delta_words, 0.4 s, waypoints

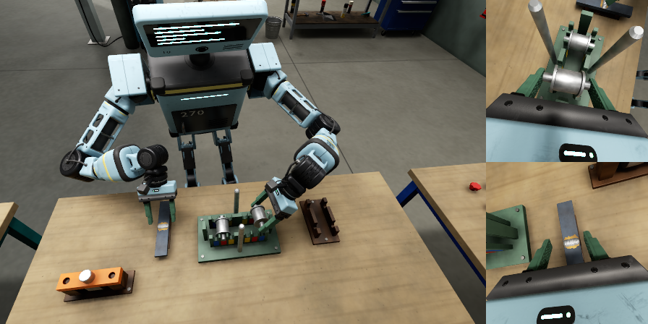R -236 729 368, 9 80 -59, -99 0 -14, 62. L 78 669 353, -58 78 -24, -22 13 97, 82. Base. Camera 797, 3 76 65, 100 -4 0

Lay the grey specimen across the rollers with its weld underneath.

R right 0 L left 13 down 9 away 1 cw 6 close 10 B500500500
